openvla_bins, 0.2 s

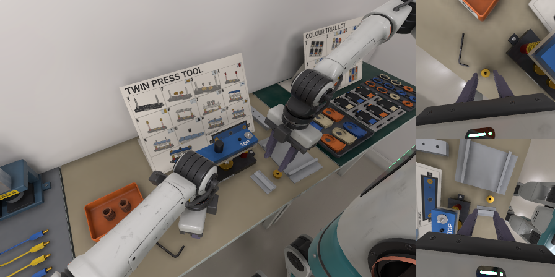R 202 65 614, -3 65 76, 58 63 -52, 46. L -27 228 548, -2 65 76, 15 -75 65, 46. Base. Camera 605, 2 -65 -76

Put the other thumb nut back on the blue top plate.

146 144 154 128 126 126 92 128 128 128 128 128 128 92 128 128 128
